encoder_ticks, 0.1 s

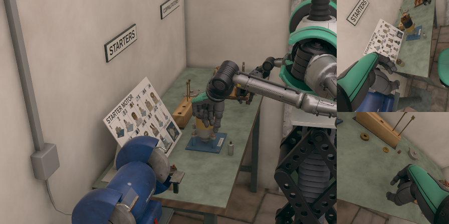R joints -40 33 26 115 42 -47 0, 304 -440 51, 0 1 -100, 99 -10 0, 11, tips 15 29 124, 15 65 126, 6 44 74, -10 40 66, -21 39 59. L joints 102 120 -90 130 116 -72 -41, 273 371 343, 0 -1 -100, -64 77 -1, 24, tips 15 -27 124, 23 -67 125, 6 -66 125, -10 -41 66, -21 -39 60. Torso joints 394. Base. Camera 6 1507 956, 30 -85 -44, -95 -31 -5
1594,2424,2345,3353,2526,1511,2044,11,15,29,124,15,65,126,6,44,74,-10,40,66,-21,39,59,3207,3416,1022,3529,3368,1228,1576,24,15,-27,124,23,-67,125,6,-66,125,-10,-41,66,-21,-39,60,394,0,0,2048

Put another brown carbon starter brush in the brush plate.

1593,2422,2345,3359,2519,1508,2049,10,15,29,124,15,65,126,6,44,74,-10,40,66,-21,39,59,3207,3417,1020,3524,3370,1228,1571,25,15,-27,124,23,-67,125,6,-67,125,-10,-40,66,-21,-39,60,394,1,-40,2048
